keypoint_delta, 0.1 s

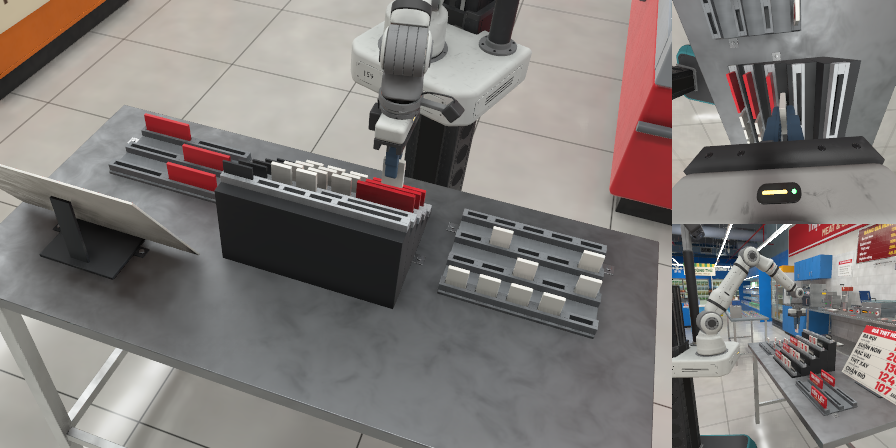R 120 745 901, 0 100 0, -34 0 -94, 7. Base. Camera 957, 2 70 71, 100 -3 0

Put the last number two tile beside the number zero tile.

R447500504496501493501500506 B500500500
